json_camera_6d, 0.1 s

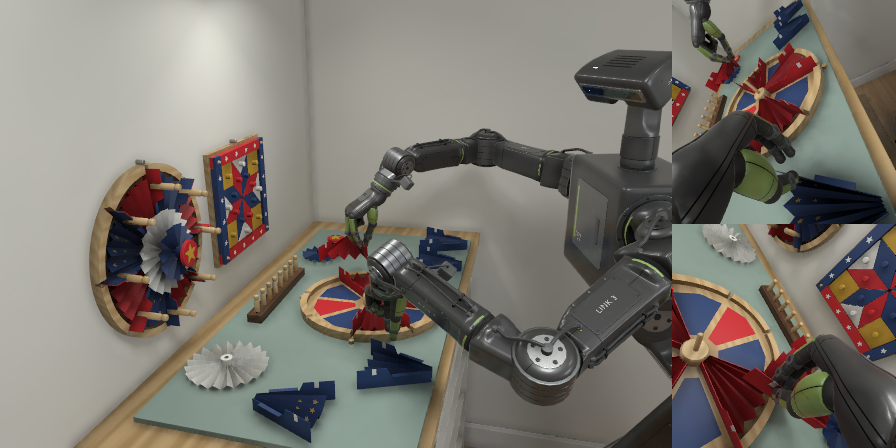R 67 47 1505, 3 94 33, -96 12 -25, 0, tips 15 40 124, 24 52 125, 7 51 125, -10 42 56, -22 42 51. L 113 210 1173, 2 93 36, -2 36 -93, 15, tips 15 -32 124, 24 -62 125, 6 -62 125, -10 -40 66, -21 -40 59. Base. Camera 1511, -3 -95 -32
{"right": {"position": [0.067, 0.047, 1.505], "rotation": [0.277, 0.306, -0.911, -0.960, 0.118, -0.253], "gripper": 0.000, "thumb": [0.015, 0.040, 0.124], "index": [0.024, 0.052, 0.125], "middle": [0.007, 0.051, 0.125], "ring": [-0.010, 0.042, 0.056], "little": [-0.022, 0.042, 0.051]}, "left": {"position": [0.113, 0.210, 1.173], "rotation": [1.000, -0.010, -0.022, -0.017, 0.360, -0.933], "gripper": 0.015, "thumb": [0.015, -0.032, 0.124], "index": [0.024, -0.062, 0.125], "middle": [0.006, -0.062, 0.125], "ring": [-0.010, -0.040, 0.066], "little": [-0.021, -0.040, 0.059]}, "base": [0.000, 0.000, 0.000]}

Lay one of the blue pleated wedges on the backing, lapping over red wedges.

{"right": {"position": [0.041, 0.056, 1.456], "rotation": [-0.016, 0.321, -0.947, -1.000, 0.018, 0.023], "gripper": 0.000, "thumb": [0.016, 0.052, 0.120], "index": [0.023, 0.048, 0.124], "middle": [0.005, 0.044, 0.121], "ring": [-0.011, 0.042, 0.057], "little": [-0.021, 0.042, 0.051]}, "left": {"position": [0.095, 0.227, 1.127], "rotation": [0.999, -0.035, 0.030, 0.040, 0.340, -0.940], "gripper": 0.015, "thumb": [0.014, -0.032, 0.124], "index": [0.023, -0.062, 0.125], "middle": [0.006, -0.062, 0.125], "ring": [-0.010, -0.040, 0.065], "little": [-0.021, -0.040, 0.060]}, "base": [0.000, 0.000, 0.000]}
